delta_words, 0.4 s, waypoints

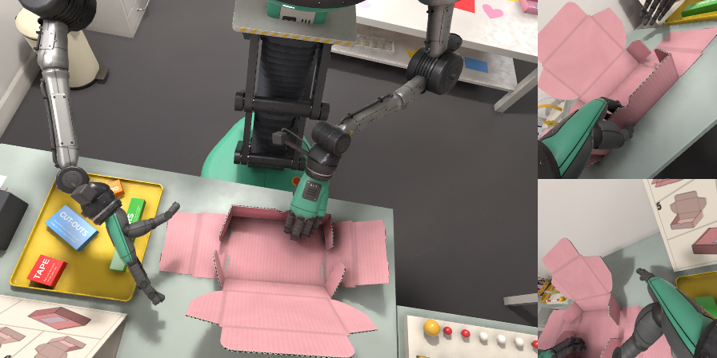R -117 660 148, 93 36 3, -10 34 -94, 96, tips 15 -36 106, 27 144 97, 4 144 109, -17 144 98, -31 125 83. L 140 748 257, 0 100 -4, 29 4 96, 24, tips 18 -52 121, 21 -88 125, 3 -94 125, -13 -86 122, -28 -88 109. Base. Camera 1524, 9 90 42, 99 -10 0

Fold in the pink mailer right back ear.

R right 38 down 22 away 3 ccw 3 tipright 1t500500500i500499501m500508494r500500500l500500500 L right 2 down 6 away 1 tipaway 2 tipright 1 close 15t500485492i500503500m500510501r500500500l500500499 B500500500
